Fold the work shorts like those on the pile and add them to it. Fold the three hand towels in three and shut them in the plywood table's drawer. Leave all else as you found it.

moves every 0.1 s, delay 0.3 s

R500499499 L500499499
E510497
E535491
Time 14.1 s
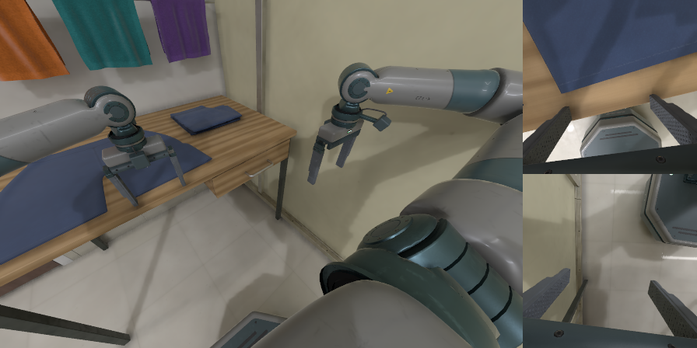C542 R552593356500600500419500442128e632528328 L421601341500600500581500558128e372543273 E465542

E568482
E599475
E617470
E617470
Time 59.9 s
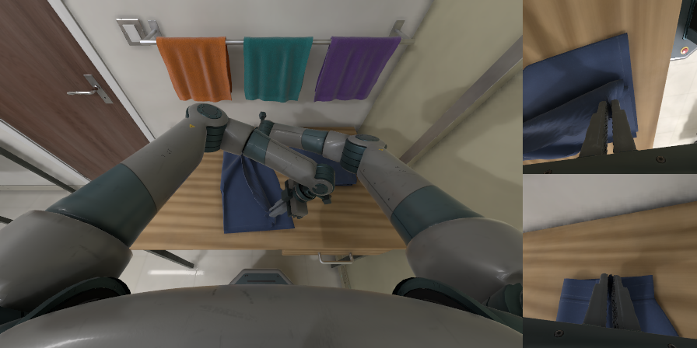C554 R479663419462575555589545500008e571592334 L510660318452588500500500400008e465572338 E500554

hold
hold
R498499499 L498499499
R497499498 L497499499
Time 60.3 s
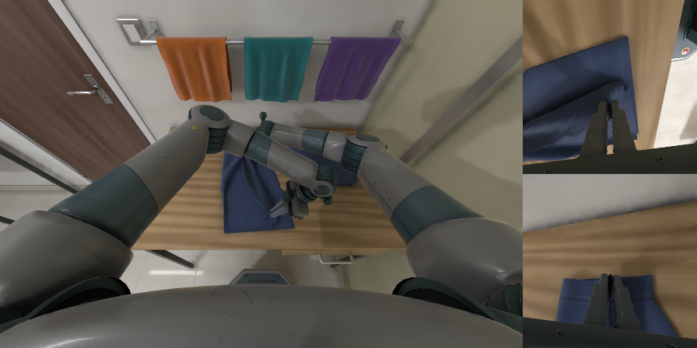C554 R480663420462575555589545500008e572592334 L511661318453588500500500400008e466572338 E500554

R496499498
hold
hold
hold
R502501499 L502505499
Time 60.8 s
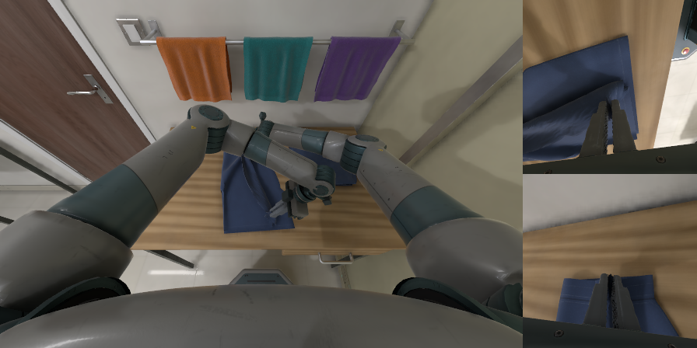C554 R479663419462575555589545500008e571592334 L510661318453588500500500400008e465572338 E500554

R504503499 L505511499
R505506499 L507516499
R505506499500500500510 L508516499500500500504
R504504499500500499500 L506511499
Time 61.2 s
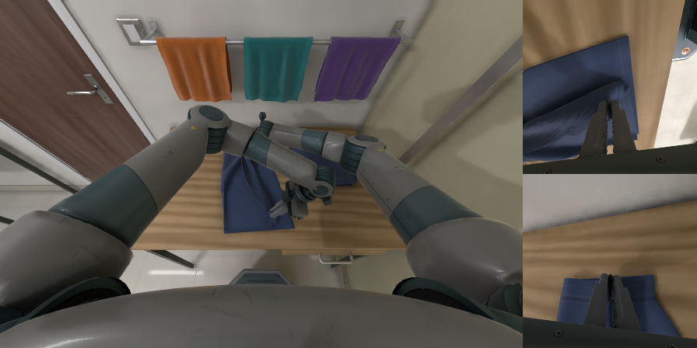C554 R479663419462575555589545500008e571592334 L511662318453588500500500400008e465573338 E500554

R503501499500500498506 L503506498500500500512
R502500498500500497500 L500502498
R501499498500500497506 L499501497500500499511
R500499498500500497500
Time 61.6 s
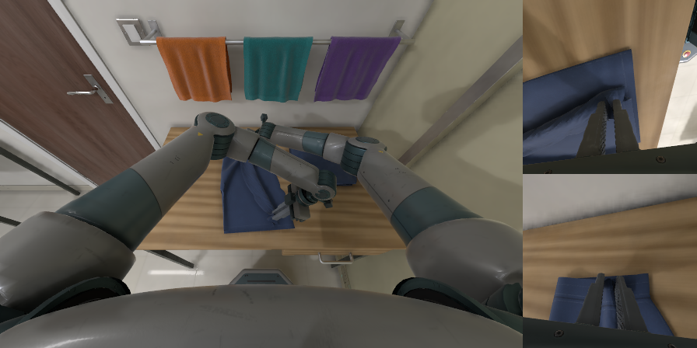C554 R481666420462575555589545500020e572593333 L513667318452588500500500400023e468576336 E500554

R501498499500500497506 L500500497500500500510
R501499499500500497500 L501500498
R503499499500500497500 L502501498500500500500
R509500499500500496500 L509501498500500497500
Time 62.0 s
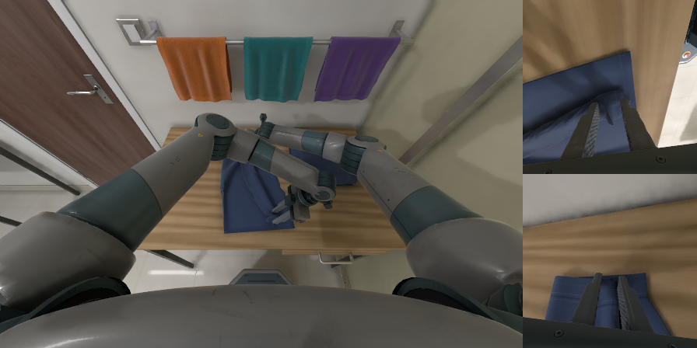C554 R481666419465576554591542500032e571592334 L513667318453588500500500400045e468577336 E500554

R516500499499500494500 L517501498500500494500
R522501498499500493500 L523500499501500492500
R523501498498499492500 L525500499501500491500
R525501498498499492500 L526500499500500491500
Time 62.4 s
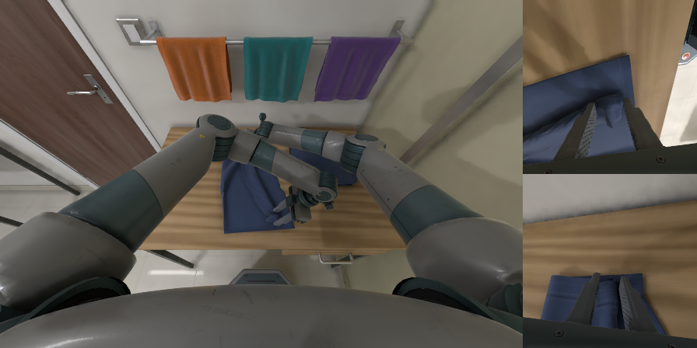C554 R483666419468578554592538500032e571592334 L515668317454589499500499400045e469578335 E500554

R524501498498500492500 L526500499500500491500
R524501498498500493500e506491503 L525501499500501491500e504500499
R523501498498500493500 L526501499500500491500e504499499
R524501499499499492500 L525500499500500491500
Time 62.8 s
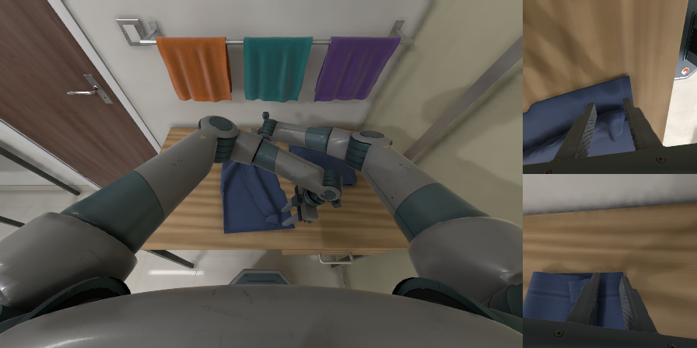C554 R492667419475581553596529500032e574589335 L524668317463593500500500400045e470578335 E500554

R523500497499499492500 L524498499500500491500
R521491494499500493500 L515491498500500491500
R517481490499500494500 L506483498500500491500
R514473487499500495500 L499477499500500492500
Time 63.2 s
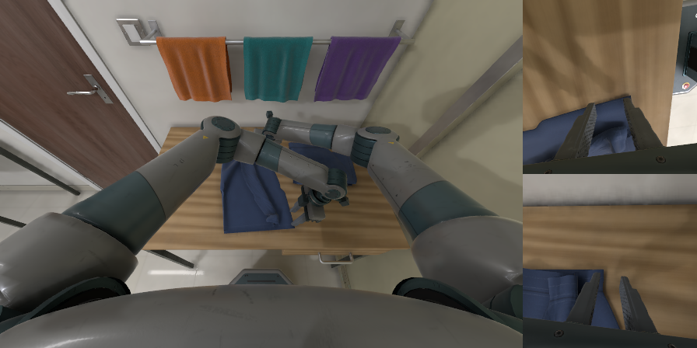C554 R500667419482584551598521500032e577586336 L533669317473596500500500400045e472578334 E500554

R513472485500500495500 L497475499500500492500
R513471486500500495500 L497474498500500492500
R513473487500500495500 L497476498500500493500
R509481491 L497483498500500495500
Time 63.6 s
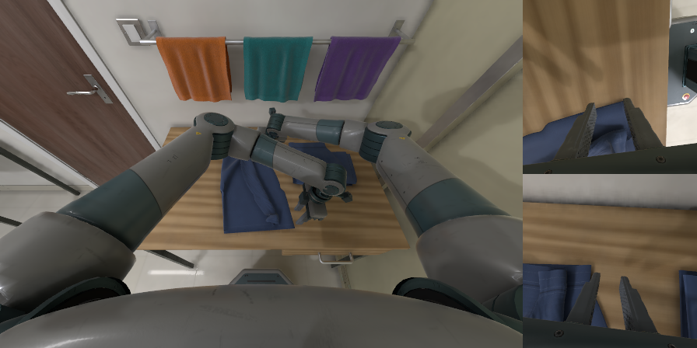C554 R506661416488586550599514500032e582582336 L536663317483599500500500400045e468576336 E500554

R504490495 L498491499
hold
R499498499
hold
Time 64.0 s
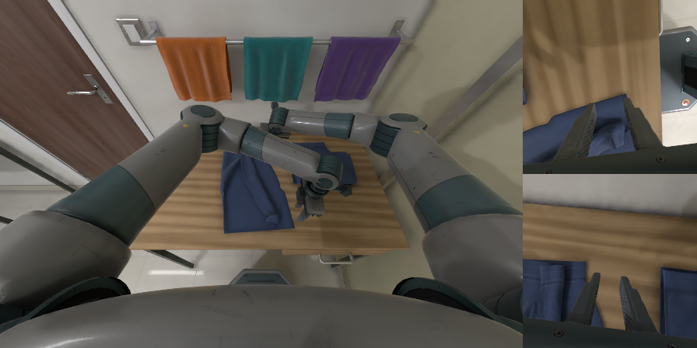C554 R511653412492586550600509500032e587576336 L535656317491600500500500400045e462573339 E500554

L497499500500500500510
L483500506500498499500
L467500514500496498518
L454500521501495497500
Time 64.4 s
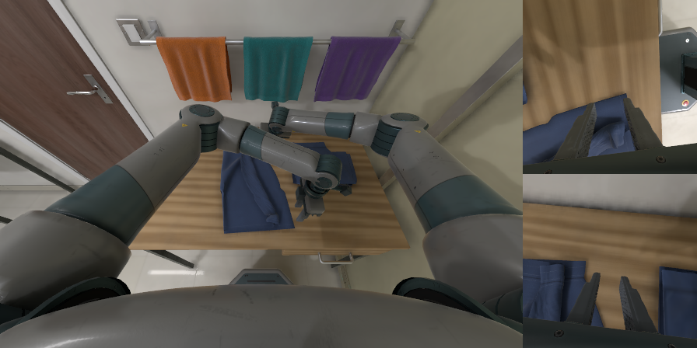C554 R511653412492586550600509500032e588576336 L535656317491600500500500400045e461572339 E500554

L450500522500494497511
L450501522500494497500e442495503
L451501522500494498510
L452500522501494498500
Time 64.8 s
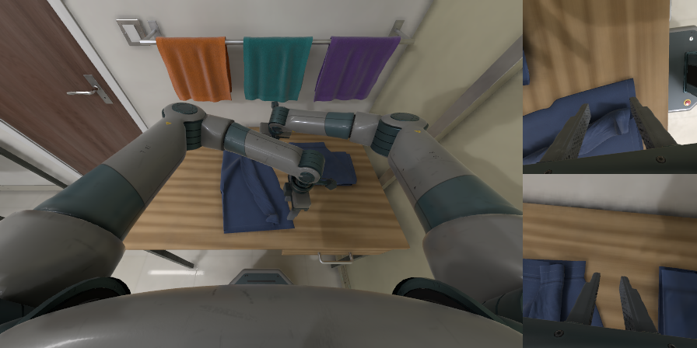C554 R511653412492586550600509500032e588576336 L524656322494600500504500400076e450572340 E500554

L451500522501494498510
L451500522500495497500
L451501522500495497511
L455505523500494498500
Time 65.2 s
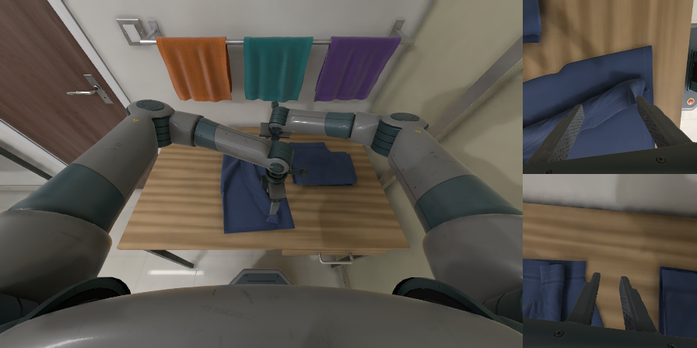C554 R511653412492586550600509500032e588576336 L507656330497600500511500401096e430571341 E500554

L460509523500493499510
L464513523500492500500
L465514523500492501511e473501490
L465514523501492501500
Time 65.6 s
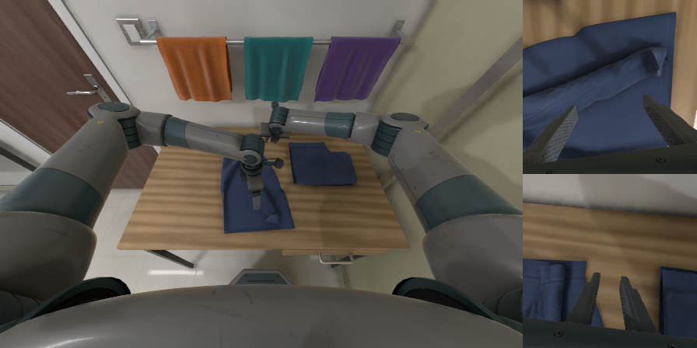C554 R511653412492586550600509500032e588576336 L491658338500600500518500402117e411570337 E500554

L467512522501493501500
L477508515501495500500
L488504507
hold
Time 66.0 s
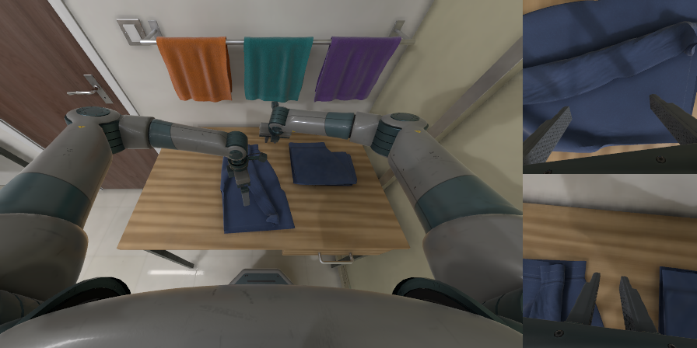C554 R511653412492586550600509500032e588576336 L479663347500600500527500404128e400570333 E500554

L500499499500500500500
hold
hold
hold
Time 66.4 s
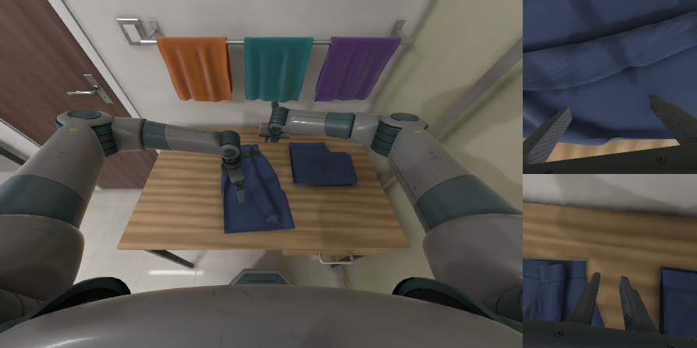C554 R511653412492586550600509500032e588576336 L474665350500600500531500405128e396571331 E500554

hold
L501499499
L502499499
hold
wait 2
